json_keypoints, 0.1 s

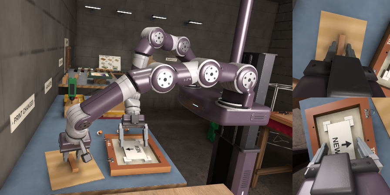R 411 73 923, 1 58 -82, 100 -1 0, 92. L 650 128 909, 13 -51 -85, -96 -27 1, 34. Base. Camera 596 851 1310, -26 -94 -22, -96 25 10
{"right": {"points": [410.8, 3.7, 1021.4, 355.4, 73.2, 923.2, 467.4, 72.6, 923.6]}, "left": {"points": [634.4, 189.0, 1010.6, 624.4, 120.4, 909.0, 676.5, 134.8, 908.5]}, "base": [0.0, 0.0, 0.000]}

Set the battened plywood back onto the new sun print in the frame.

{"right": {"points": [406.1, -10.2, 1055.7, 360.2, 59.3, 952.8, 471.7, 50.1, 957.7]}, "left": {"points": [633.3, 189.2, 1004.1, 624.3, 121.1, 902.1, 676.3, 135.5, 902.1]}, "base": [0.0, -0.1, 0.000]}
